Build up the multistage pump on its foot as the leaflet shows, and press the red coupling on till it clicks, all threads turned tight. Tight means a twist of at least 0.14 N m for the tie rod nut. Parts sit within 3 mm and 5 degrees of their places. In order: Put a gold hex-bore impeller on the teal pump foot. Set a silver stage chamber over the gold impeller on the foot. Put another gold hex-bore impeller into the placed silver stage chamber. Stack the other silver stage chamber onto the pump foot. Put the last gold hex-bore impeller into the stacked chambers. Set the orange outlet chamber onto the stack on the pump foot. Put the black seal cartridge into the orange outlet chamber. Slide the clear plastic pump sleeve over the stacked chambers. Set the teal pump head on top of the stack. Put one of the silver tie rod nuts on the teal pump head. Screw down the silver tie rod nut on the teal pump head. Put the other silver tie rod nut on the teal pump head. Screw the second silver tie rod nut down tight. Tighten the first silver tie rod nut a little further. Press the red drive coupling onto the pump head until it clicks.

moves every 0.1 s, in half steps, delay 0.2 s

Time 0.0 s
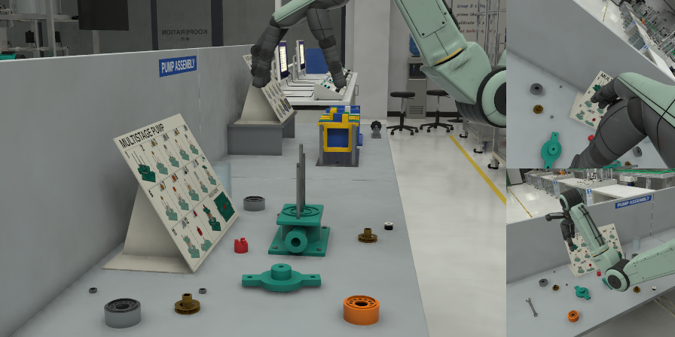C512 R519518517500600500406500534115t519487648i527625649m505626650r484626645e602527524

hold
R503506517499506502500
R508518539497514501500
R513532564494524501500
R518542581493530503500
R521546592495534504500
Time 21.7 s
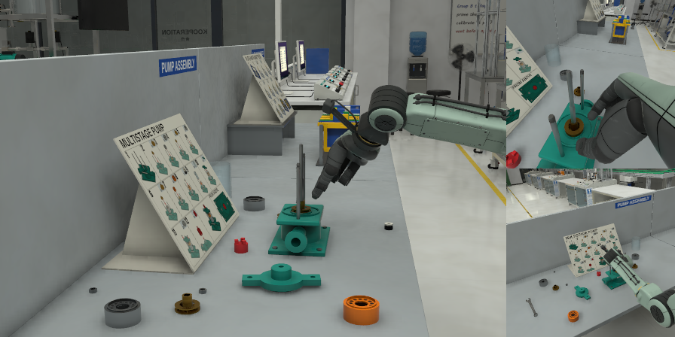C512 R535580583448585509518500598024t519526649i520587650m508553590r487548580e647542531

R480514399498466499500
R482516400500466500500
R482514400500466500500
R480514399498466499500
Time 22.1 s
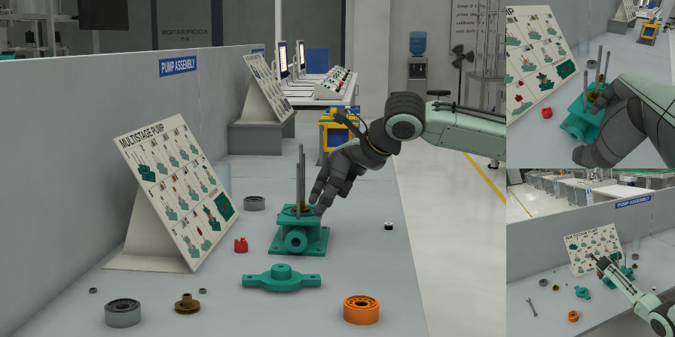C512 R531583560448585497493500600044t519513649i519600650m508553590r487548580e652546524

R479516398498466499500
R480516399500466500500
R480516399500468500500
R479514400498468499500
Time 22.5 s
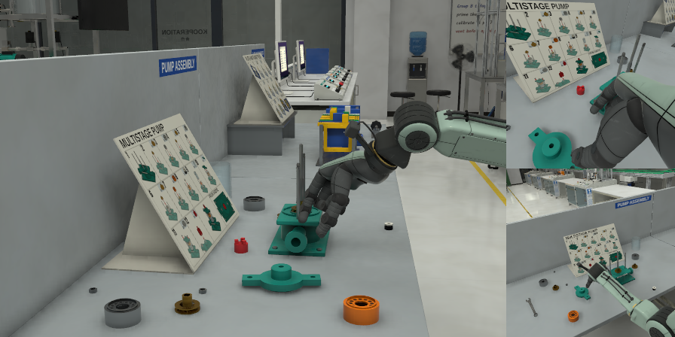C512 R527586537451586484468499595045t519512649i519601650m508553590r487548580e654547519

R479514400498466499500
R479514400500466500500
R479514400500468500500
R480512403498468499500
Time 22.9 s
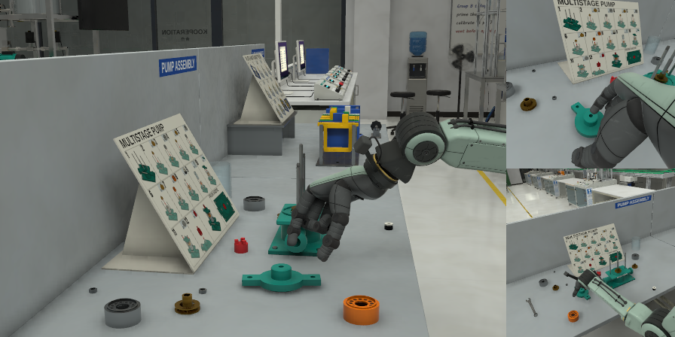C512 R523590514458586473445500584046t519512649i519601650m508553590r487548580e652546514

R483512417498472499500
R485508435499478502500
R492506461499486502500
R496500488
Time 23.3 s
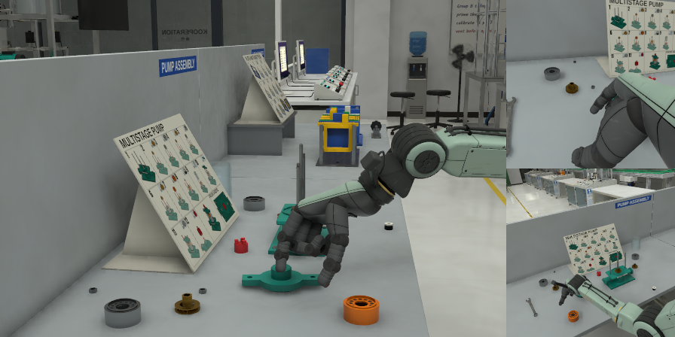C512 R518593491466587463426500567046t519512649i519601650m508553590r487548580e647542509

hold
hold
hold
B504500501
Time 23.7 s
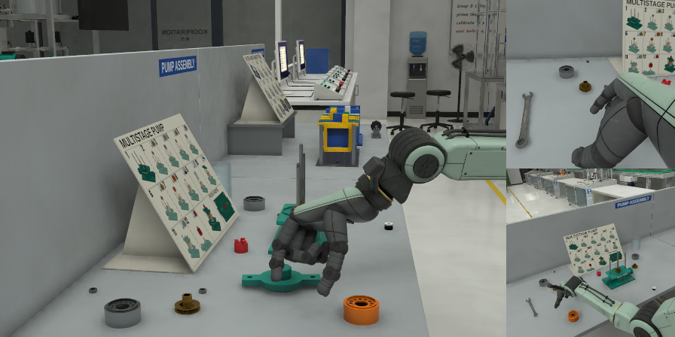C512 R517593487467586462423499564046t519512649i519601650m508553590r487548580e646541508

B513500501
B524500500
B533500499
B542500500
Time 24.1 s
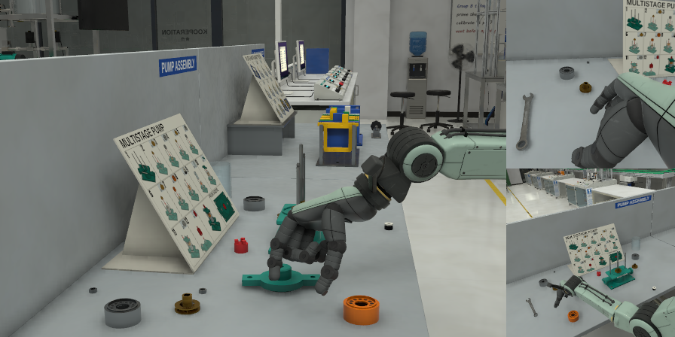C512 R516593487467586462423499564046t519512649i519601650m508553590r487548580e644541509

B549500500
B553500500
B556500500
B558500500
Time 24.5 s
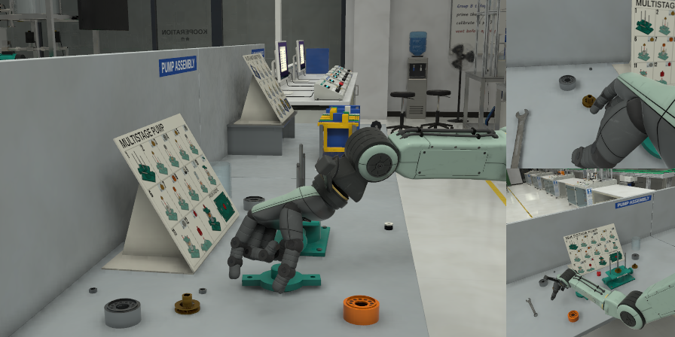C512 R498593491467586462423499564046t519512649i519601650m508553590r487548580e627541512

B557500499
B553500499
B548500500
B541500500
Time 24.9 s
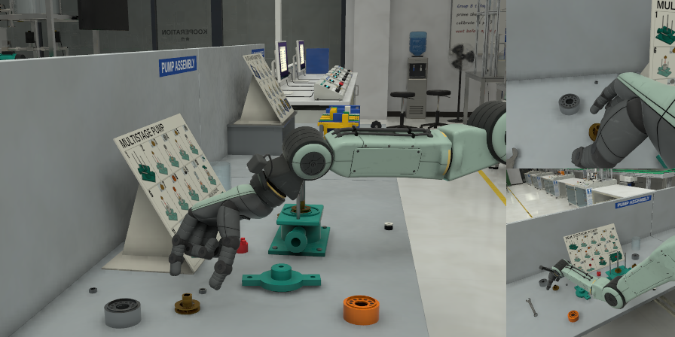C512 R473593496467586462423500564046t519512649i519601650m508553590r487548580e602541517

B532500500
B522500500
B512500500
R504496501
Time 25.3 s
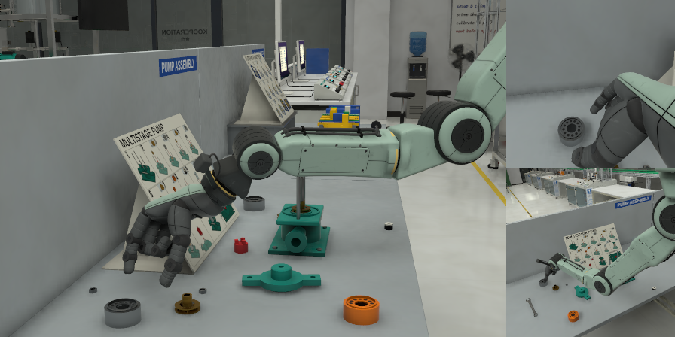C512 R454594500468586462423500564046t519512649i519601650m508553590r487548580e584541520

hold
hold
hold
hold
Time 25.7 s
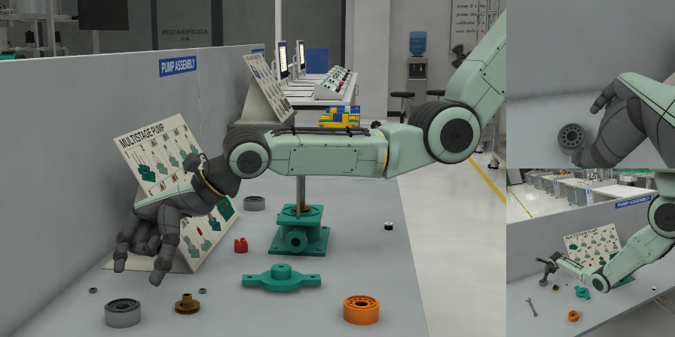C512 R452593500467586462423500564046t519512649i519601650m508553590r487548580e581541521

hold
hold
hold
R498494499
